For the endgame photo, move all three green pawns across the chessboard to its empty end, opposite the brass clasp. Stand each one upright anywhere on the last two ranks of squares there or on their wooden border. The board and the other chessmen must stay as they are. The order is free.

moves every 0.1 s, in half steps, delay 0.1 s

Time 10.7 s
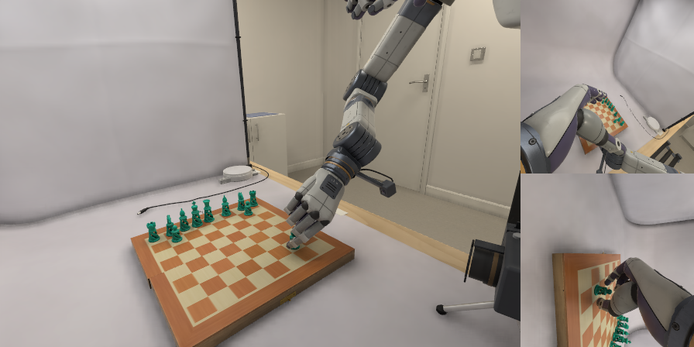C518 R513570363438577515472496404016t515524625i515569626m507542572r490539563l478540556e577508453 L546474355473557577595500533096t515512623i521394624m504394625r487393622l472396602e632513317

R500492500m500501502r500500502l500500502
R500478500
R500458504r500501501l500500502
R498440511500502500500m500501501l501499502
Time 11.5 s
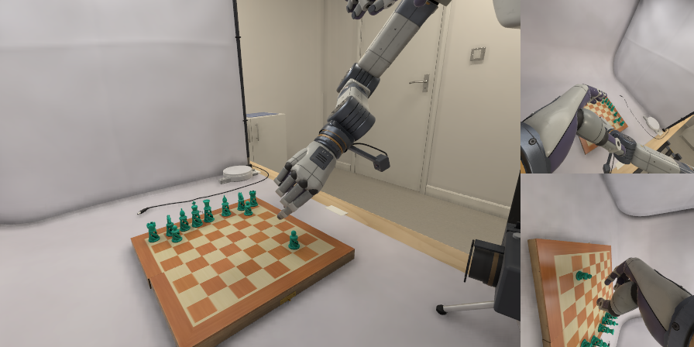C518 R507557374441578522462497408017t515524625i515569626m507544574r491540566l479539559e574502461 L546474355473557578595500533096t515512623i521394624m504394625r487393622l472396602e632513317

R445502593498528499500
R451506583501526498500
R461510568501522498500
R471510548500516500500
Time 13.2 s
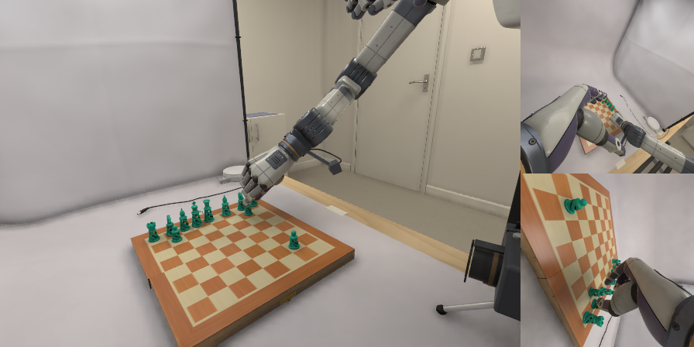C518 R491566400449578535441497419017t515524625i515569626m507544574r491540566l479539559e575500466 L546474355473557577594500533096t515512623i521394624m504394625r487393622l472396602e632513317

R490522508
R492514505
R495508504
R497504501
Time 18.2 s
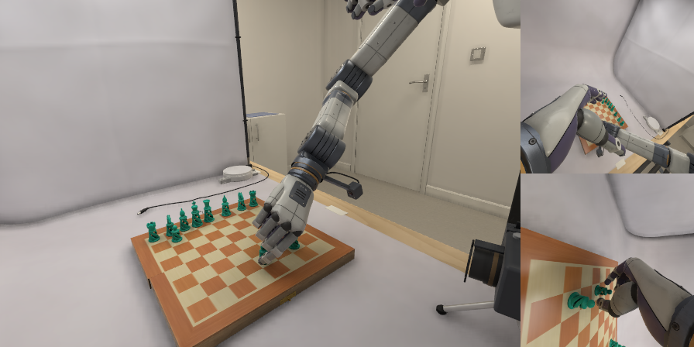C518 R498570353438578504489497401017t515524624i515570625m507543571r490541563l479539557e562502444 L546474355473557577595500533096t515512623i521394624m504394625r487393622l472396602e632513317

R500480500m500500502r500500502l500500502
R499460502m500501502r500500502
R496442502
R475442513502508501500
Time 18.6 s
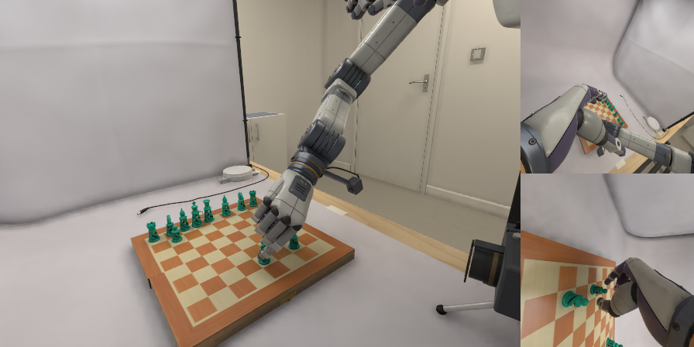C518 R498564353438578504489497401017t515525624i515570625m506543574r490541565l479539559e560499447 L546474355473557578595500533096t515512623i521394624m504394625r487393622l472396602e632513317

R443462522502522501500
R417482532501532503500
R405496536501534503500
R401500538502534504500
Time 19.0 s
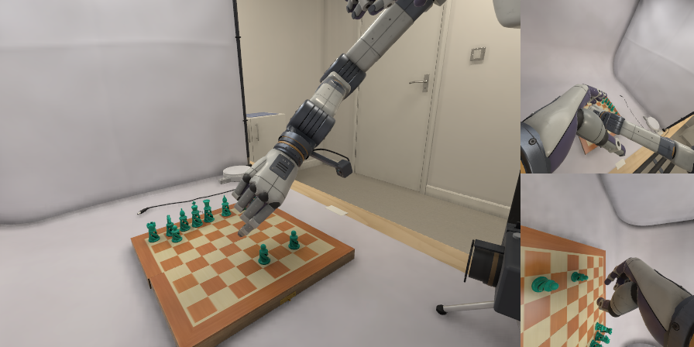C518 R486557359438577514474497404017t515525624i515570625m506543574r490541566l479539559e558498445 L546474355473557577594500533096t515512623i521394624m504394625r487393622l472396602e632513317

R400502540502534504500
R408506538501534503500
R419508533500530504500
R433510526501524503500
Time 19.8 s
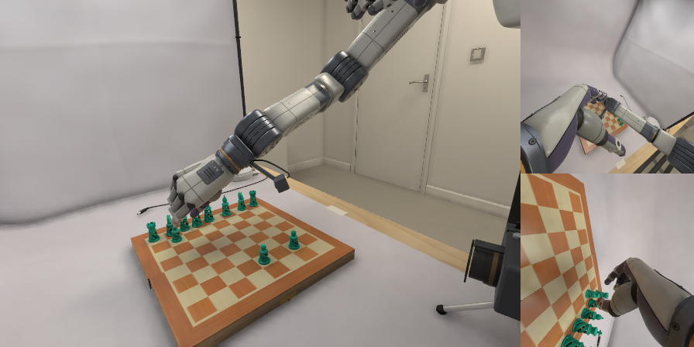C518 R458560372445575536442497418017t515525624i515570625m506543574r490541566l479539559e554497429 L546474355473557577594500533096t515512623i521394624m504394625r487393622l472396602e632513317

R491502503502504501500
hold
R499502502
hold
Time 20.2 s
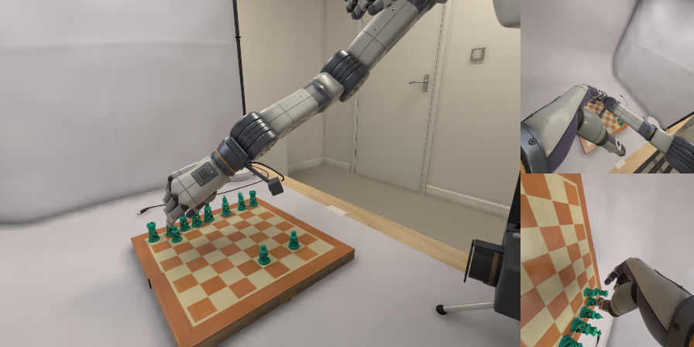C518 R456560372445575537441497420017t515525624i515570625m506543574r490541566l479539559e553497427 L546474355473557577595500533096t515512623i521394624m504394625r487393622l472396602e632513317

R500500500
hold
R498502499
R492514505
R487526508
R482534512
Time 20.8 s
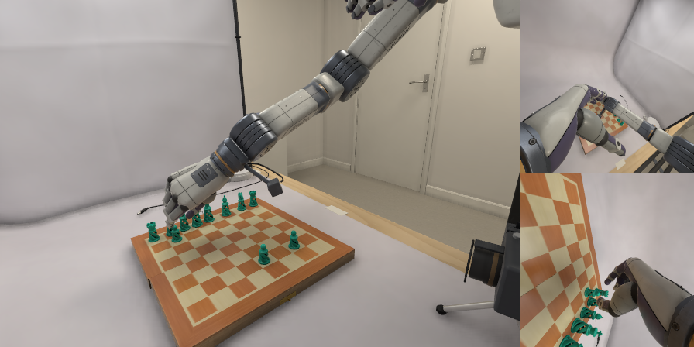C518 R455562373445575537441497420017t515525624i515570625m506543574r490541566l479539559e553497425 L546474355473557577594500533096t515512623i521394624m504394625r487393622l472396602e632513317

R481534514
R485530512
R490520508
R493512503
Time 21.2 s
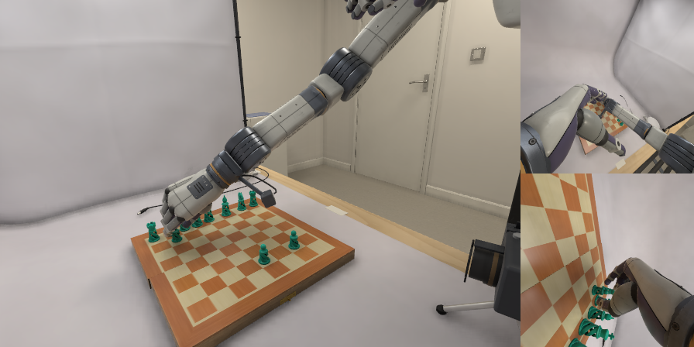C518 R452568375445575537441497420017t515525624i515570625m506543574r490541566l479539559e552496420 L546474355473557577594500533096t515512623i521394624m504394625r487393622l472396602e632513317

R495508504
hold
R498502499
hold
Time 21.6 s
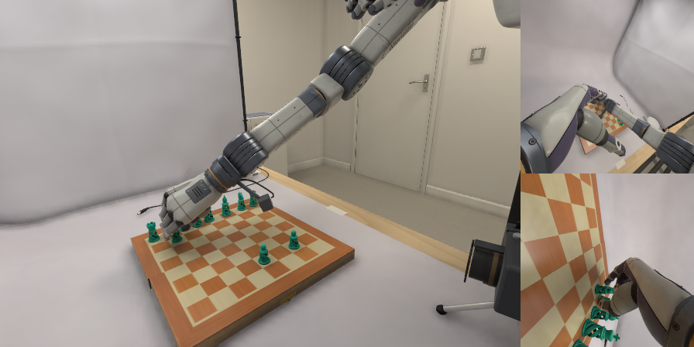C518 R451570376445575537441497419017t515525624i515570625m506543574r490541566l479539559e552496418 L546474355473557577594500533096t515512623i521394624m504394625r487393622l472396602e632513317

hold
hold
Rt500505500i500495500
hold
Ri500495500
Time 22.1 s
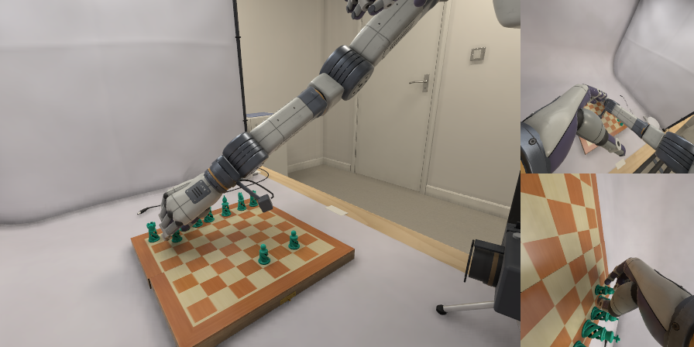C518 R451570376445575537441497419014t515527624i515568626m506543574r490541566l479539559e552496418 L546474355473557577595500533096t515512623i521394624m504394625r487393622l472396602e632513317

Rt500504500i500495500
Rt500504500i500495500
Ri500495500
Rt500504500i501494500
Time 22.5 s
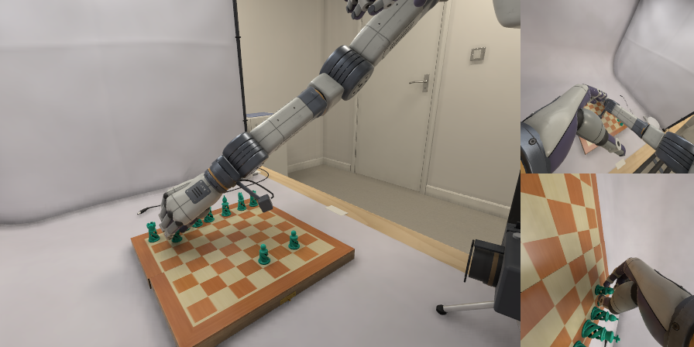C518 R451570376445575537441497419006t515532624i516562626m506543574r490541566l479539559e552496418 L546474355473557577595500533096t515512623i521394624m504394625r487393622l472396602e632513317

Rt500501500i500498500
Rt500505498i501495498m500500498r500500499l500501499
Rt500506498i500495498m500500497r500500497l501500498
R501494498t500508498i501493498l501500497
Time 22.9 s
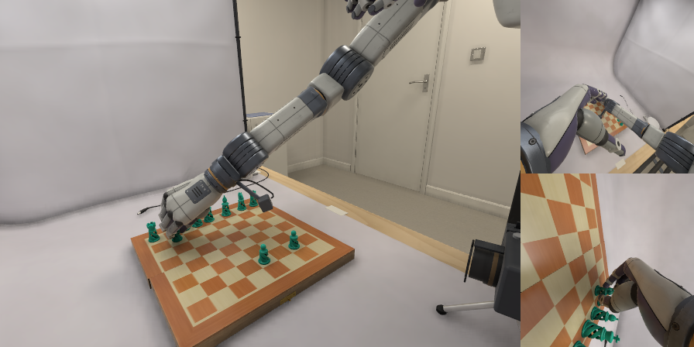C518 R451570376445575537441497419004t515532624i516560626m506544573r490541565l478539559e552496418 L546474355473557577595500533096t515512623i521394624m504394625r487393622l472396602e632513317

R503480495m500500497r500500497l501500497
R514468483500496500500m500500497r500500497
R526466467500488500500m500500497l500501498e498500539
R541474448500478500500t501507498m500500497r500501498
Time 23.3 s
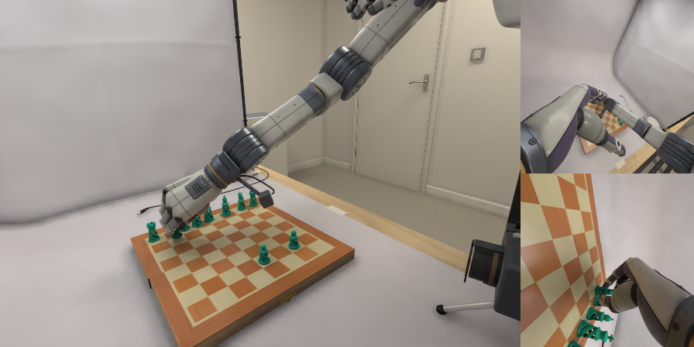C518 R453566373444575536442497418004t515533624i516560626m506544570r490541561l479539555e552496423 L546474355473557578595500533096t515512623i521394624m504394625r487393622l472396602e632513317

R551486433500468500500
R559496419500462500500
R562500416500462500500
R563502414498462499500
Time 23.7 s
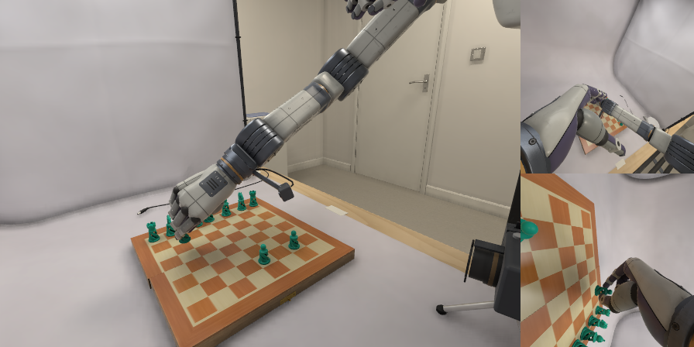C518 R463563359437574523462497408004t515533624i516560626m506544567r490541560l479540554e553497427 L546474355473557578595500533096t515512623i521394624m504394625r487393622l472396602e632513317

R559502419498462499500
R552508431500466500500
R538514448501476498500
R527520462499486497500
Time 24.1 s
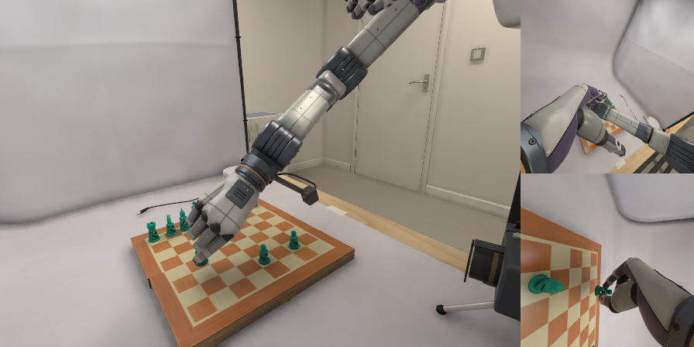C518 R474564343434574508485497401003t515533624i516560626m506544567r490541560l479540554e551495424 L546474355473557577595500533096t515512623i521394624m504394625r487393622l472396602e632513317

R514520478
R507516490
R502508497
hold
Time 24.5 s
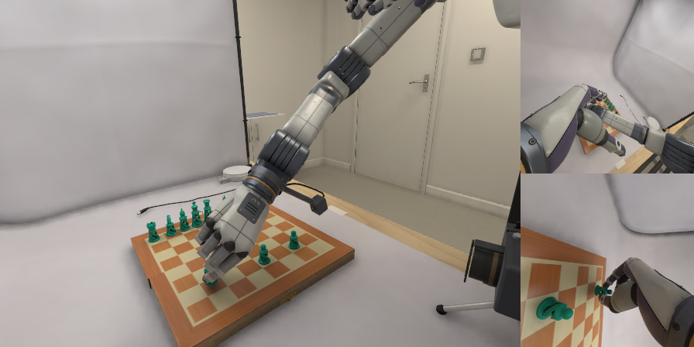C518 R477567338434575505489497401003t515533624i516560626m506544567r490541560l479540554e552496421 L546474355473557577594500533096t515512623i521394624m504394625r487393622l472396602e632513317

hold
hold
R499506502
R499512502
R500514500
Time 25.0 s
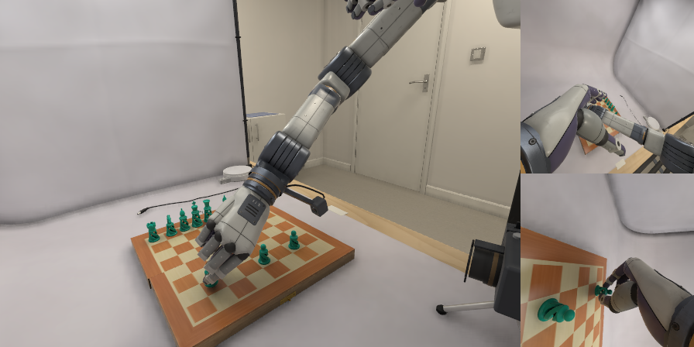C518 R477568339434575505489497401003t515533624i516560626m506544567r490541560l479540554e552496421 L546474355473557577595500533096t515512623i521394624m504394625r487393622l472396602e632513317

R501510498
Rt502506499m500500499r499500499l500501499
hold
hold
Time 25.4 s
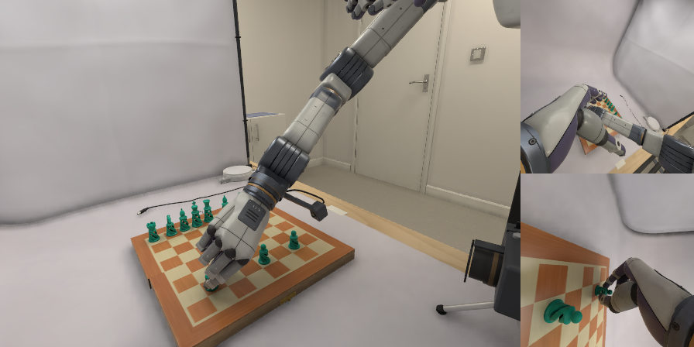C518 R477570339434575505489497401004t515533624i516560626m506544567r490541560l479541554e553497420 L546474355473557577595500533096t515512623i521394624m504394625r487393622l472396602e632513317

Rt500504499i500497499
Rt499500500i500501500m500500501r501500501l500499501
Rt500498500i500502500
Rt500496500i500504500
Rt500489499i499511499m500500502r500500501l501500501
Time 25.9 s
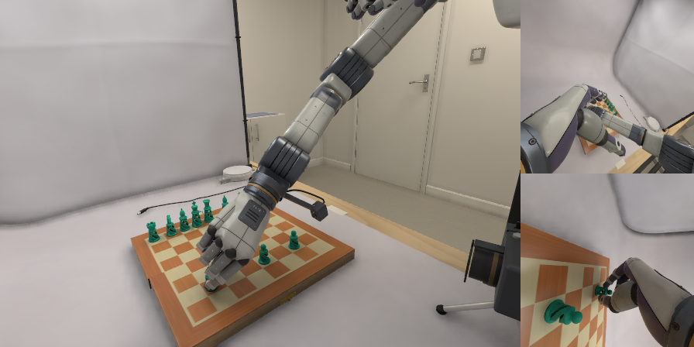C518 R477570339434575505489497401007t515531625i516562626m506544568r491541560l478540554e553497420 L546474355473557577595500533096t515512623i521394624m504394625r487393622l472396602e632513317

Ri499512500m500499503r500499503l501499502
Rt500493500i499508500m500499504r500498503l501499503
Rm500499503r500499503
Rm500500502l500500502
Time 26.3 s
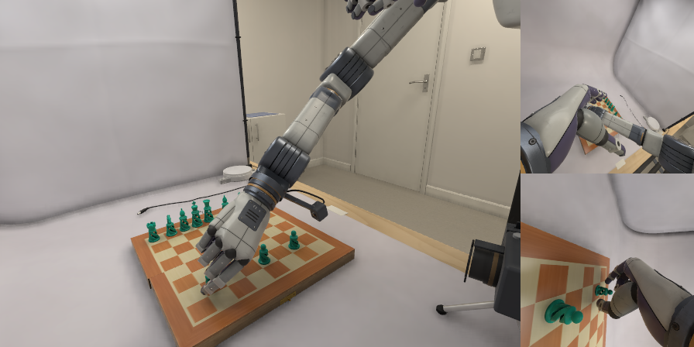C518 R477570339434575505489497401021t515521625i515573626m507543572r491540564l479539558e553497420 L546474355473557577595500533096t515512623i521394624m504394625r487393622l472396602e632513317

Rm500500502r499500502l500500502
R500492500
R500478500m500501502r500500502
R501454503l500500501
R505432503
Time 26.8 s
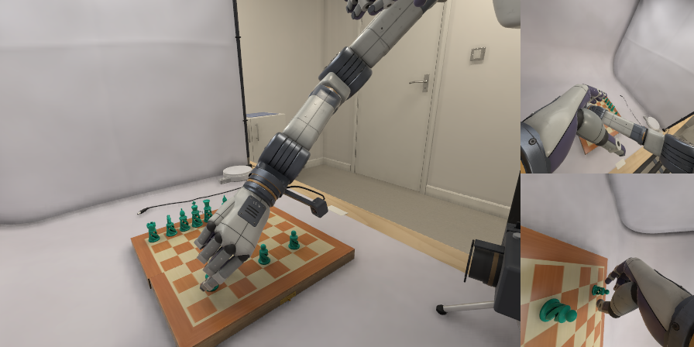C518 R477566339434575505489497401021t515521625i515573626m507543574r490540566l479539559e552496423 L546474355473557578595500533096t515512623i521394624m504394625r487393622l472396602e632513317

R513414509
R527404517
R536406526
R540422526e490474563
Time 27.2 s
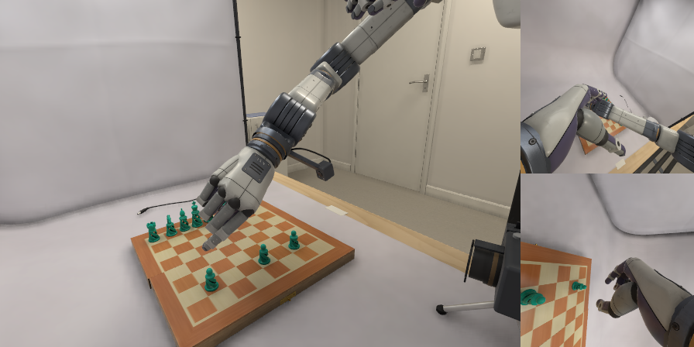C518 R482547342434575505489496401022t515521625i515573626m507544574r490540566l479539560e549491436 L546474355473557578595500533096t515512623i521394624m504394625r487393622l472396602e632513317

R534440522500500500500
R523458515
R513476509
hold
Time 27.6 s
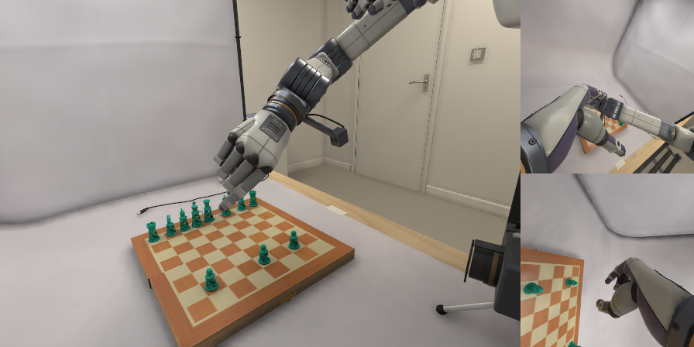C518 R487538345434575504489496401022t515521625i515573626m507544574r490540566l479539560e548488443 L546474355473557578595500533096t515512623i521394624m504394625r487393622l472396602e632513317

R502498501
hold
hold
hold
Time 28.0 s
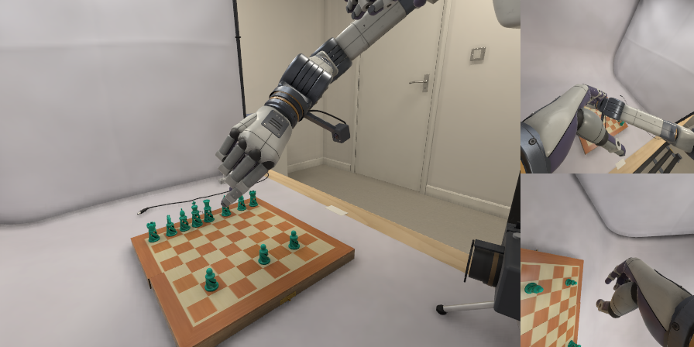C518 R487537345434575505489496401022t515521625i515573626m507544574r490540566l479539560e548488443 L546474355473557577595500533096t515512623i521394624m504394625r487393622l472396602e632513317

hold
hold
hold
hold
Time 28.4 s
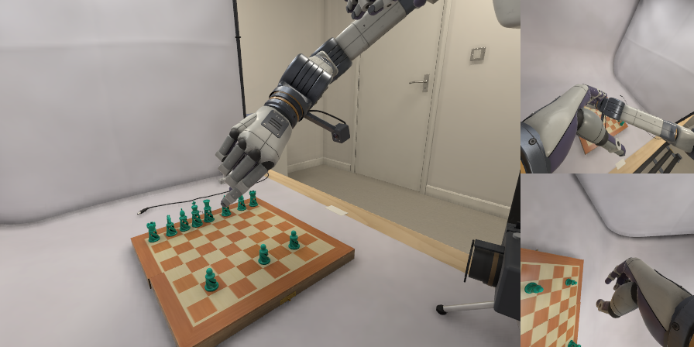C518 R487537345434575505489496401022t515521625i515573626m507544574r490540566l479539560e548488443 L546474355473557577595500533096t515512623i521394624m504394625r487393622l472396602e632513317

done
